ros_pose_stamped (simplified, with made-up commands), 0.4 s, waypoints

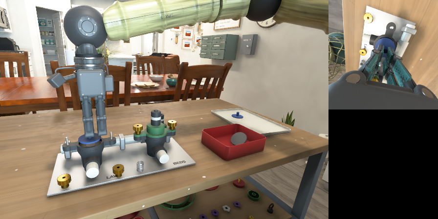R 669 327 911, 0 0 -100, 98 -21 0, 11. Camera 221 424 1105, 79 -53 -31, -55 -83 4
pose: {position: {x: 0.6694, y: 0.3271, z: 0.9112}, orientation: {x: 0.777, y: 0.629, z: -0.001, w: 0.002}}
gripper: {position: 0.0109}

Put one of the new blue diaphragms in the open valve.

pose: {position: {x: 0.6694, y: 0.3272, z: 0.9032}, orientation: {x: 0.777, y: 0.630, z: -0.002, w: -0.001}}
gripper: {position: 0.0085}
